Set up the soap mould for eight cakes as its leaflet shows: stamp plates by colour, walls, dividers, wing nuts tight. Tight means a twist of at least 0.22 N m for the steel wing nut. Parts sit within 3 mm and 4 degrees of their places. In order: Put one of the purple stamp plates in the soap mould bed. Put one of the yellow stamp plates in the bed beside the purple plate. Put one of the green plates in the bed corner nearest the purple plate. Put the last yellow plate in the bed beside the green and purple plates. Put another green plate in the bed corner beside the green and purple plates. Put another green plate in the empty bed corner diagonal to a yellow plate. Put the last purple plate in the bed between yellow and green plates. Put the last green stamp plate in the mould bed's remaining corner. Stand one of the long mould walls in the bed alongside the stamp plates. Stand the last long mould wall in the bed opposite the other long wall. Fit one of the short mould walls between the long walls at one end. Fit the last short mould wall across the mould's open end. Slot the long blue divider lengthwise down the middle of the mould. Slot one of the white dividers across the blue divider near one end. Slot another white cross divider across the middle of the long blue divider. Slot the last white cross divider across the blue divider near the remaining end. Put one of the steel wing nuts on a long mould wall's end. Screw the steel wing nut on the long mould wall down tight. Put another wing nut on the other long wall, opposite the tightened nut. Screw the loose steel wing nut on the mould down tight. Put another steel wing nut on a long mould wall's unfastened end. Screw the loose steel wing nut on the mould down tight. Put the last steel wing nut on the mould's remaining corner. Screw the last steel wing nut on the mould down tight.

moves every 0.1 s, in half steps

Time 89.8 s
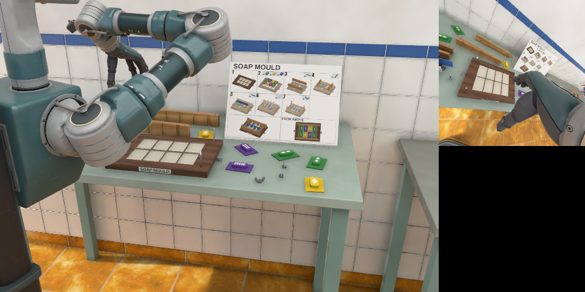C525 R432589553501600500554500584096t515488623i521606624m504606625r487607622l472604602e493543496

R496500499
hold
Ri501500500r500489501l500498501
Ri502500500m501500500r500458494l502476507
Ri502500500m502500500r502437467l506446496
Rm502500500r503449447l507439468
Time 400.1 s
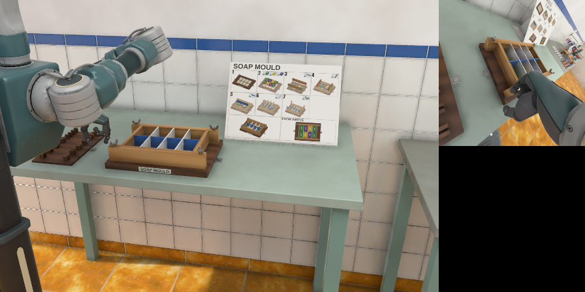C525 R401644579500600500590500544020t515522624i515571626m506543574r490540566l479539559e451563563

R560500514
R554498479
R533498459
R504500452i500502500
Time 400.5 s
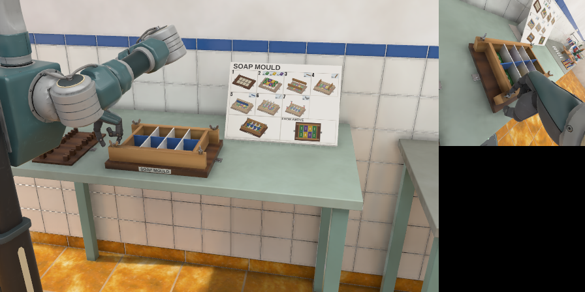C525 R410644575499600500590501544020t515522624i515571626m506543574r490540566l479539559e461561557

R474502453
R442502470
R426500493i500497499
R450500534i500495499
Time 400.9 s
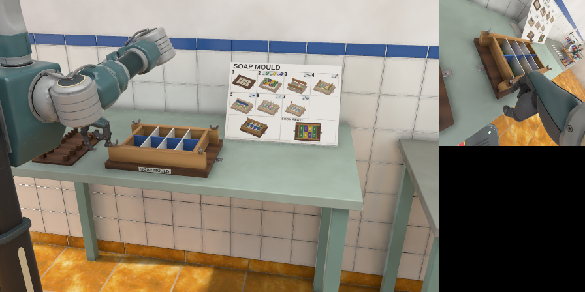C525 R400644571499600500590501544020t515522624i515572625m506543574r490540566l479539559e453563562

R494500570
R535500557i500499500
R556498518t500501500
R549498488t500504500i500496500
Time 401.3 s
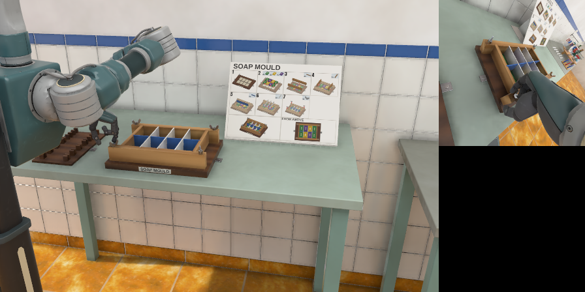C525 R407644579499600499590501544019t515522624i515571625m506543574r490540566l479539559e457562560

R530498481
R515500484500508498500t500504500i499496500
R508502487500518498500t500504500i499496500
R503502492498528500500t500504500i499496500
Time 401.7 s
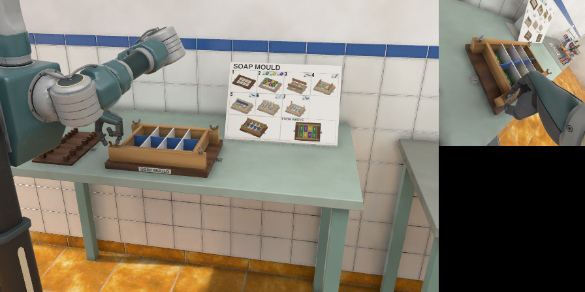C525 R410644577499600500593500537012t515528624i516566625m506543574r490540566l479539559e460562558

R503500496498536500500t500501500i499499500
R502500498498544500500t500505499i500494499r500500499
R502502498500550500500t501514496i501487496m500500497r500500497l500500498e488506508
R502502498500554500500t502522492i503479492e480488509
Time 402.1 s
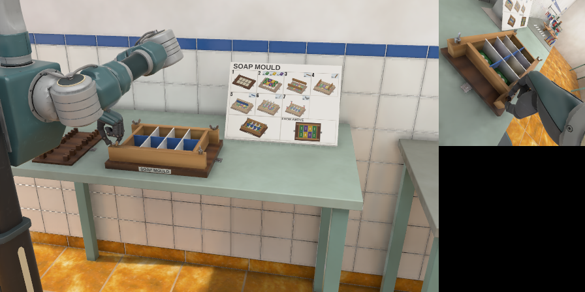C525 R412644578499600500600501505003t513533623i516560624m506543572r490540564l479539558e459564559

R500500500500558500500t503524491i503478491m500500497r500500497l501500497
R498498502498558500500t505517494i503482493m500500497r500500497
R496498499498558502500t505506499i502488496m500500497r500500497l501501498
R494498497500558502500i502490496m500500497r500500497l500500498
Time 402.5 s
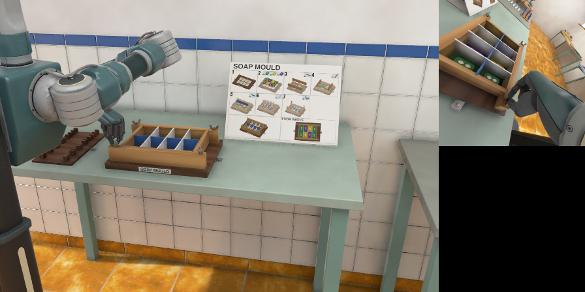C525 R413644578499600500594501465000t509542621i517555623m506543568r490540561l479540555e457565560

R494498499500560500500t506501500i500496498m500500497r500500497l500500498
R492500499498560500500t507497501i499499499m500500497l500500498
R492500499498558500500t507495502i499501500m500500497r500501498l500501498e504510499
R492500499500558502500t507493503i498502501m500501498
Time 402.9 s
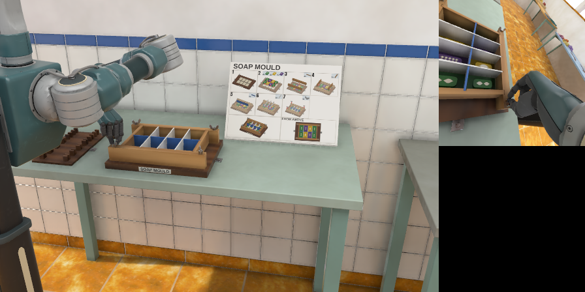C525 R413644578500600501571500430000t507542620i518556623m506543565r490540558l479540553e458568560

R492498499500558502500t508492503i498504501m500501500r499502500l500501500
R492500499498548502500t508491503i498505501m500501503r499501502l500500501
R490500500498534502500t509490504m500500504l500500502
R490498500500524500500i498506502m500500504r500500503l501499503
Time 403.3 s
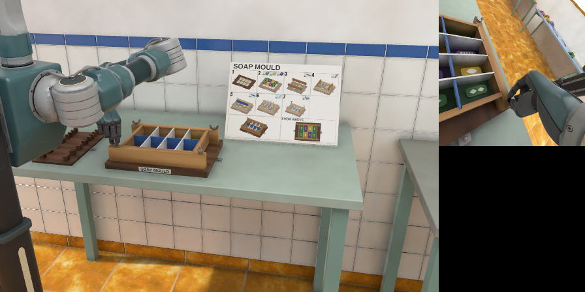C525 R413644578500600501548501412000t505542620i518556623m506544568r490541560l478541554e461569559

R496500499500500500500t510489504m500499503r500500503
Rm500500503l501499502
Rr500499502
Rl500500501
hold
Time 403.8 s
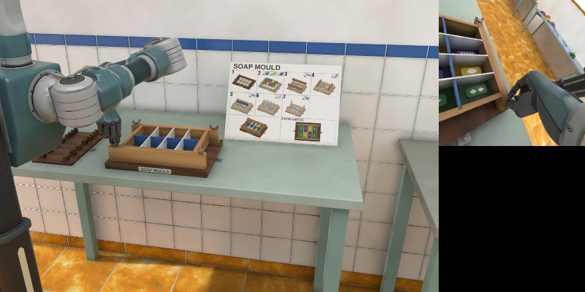C525 R413644578500600501550501414000t506541620i517555624m506544571r490540563l479539557e461569559

R496500501500500500500m500500501
R494500501500484500500i498507502l500500501
R494500501498462500500t509490504r500500501
R496500501498448498500
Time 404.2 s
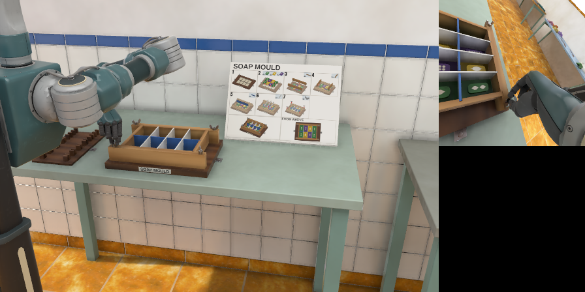C525 R413644577500600500565500424000t509540621i517558625m506544572r490540564l478540558e460569559

R496502501500444498500m500500501
R495494503500460500500t506489503i499505501e491484503
R495484503500482500500t504483503i499511501m500500501r500500501l500500501e494472499
R497462504t503478502i499516500m500500502r500500502e489450496
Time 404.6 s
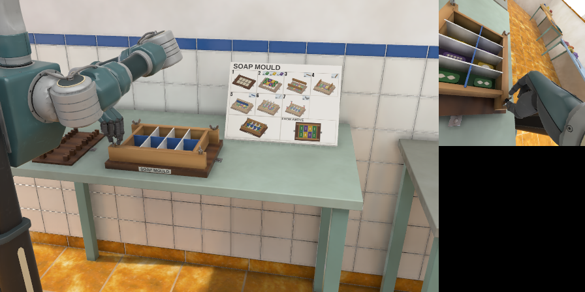C525 R413642578499600500581501441011t512529624i515568626m506544573r490540565l478539559e458565560

R496440501t504480501i500514499e491440490
R496416499t502488500l501500501e497434483
R496400497500498500500t501495500e494418475
R498402498i500501500e485406469
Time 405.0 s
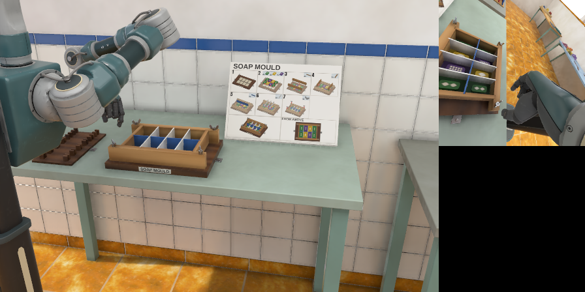C525 R413624578500600501581501442032t515514624i515579625m506544574r490540566l479539560e457550556

R496416497e483416469
R496438499e490448478
R496460499
R498480500
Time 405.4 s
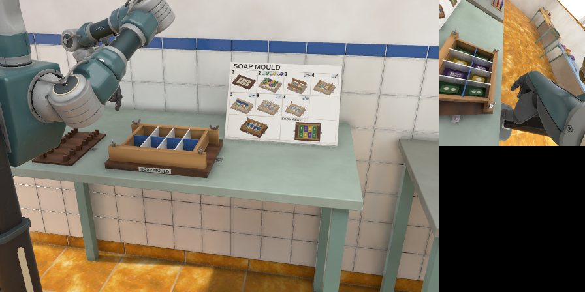C525 R413612578500600501581500441033t515514624i515579625m506544574r490540566l479539560e454537551

hold
hold
hold
hold
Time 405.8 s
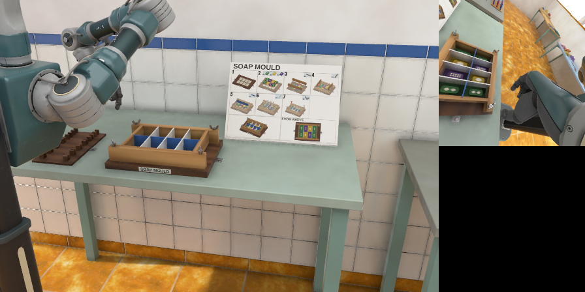C525 R413612578500600500581500441033t515514624i515579625m506544574r490540566l479539560e454537551

hold
hold
hold
hold
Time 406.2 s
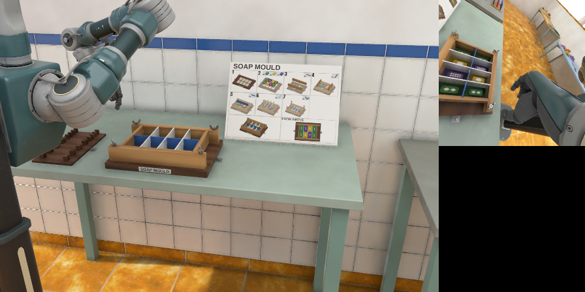C525 R413612578500600500581500441033t515514624i515579625m506544574r490540566l479539560e454537551

done
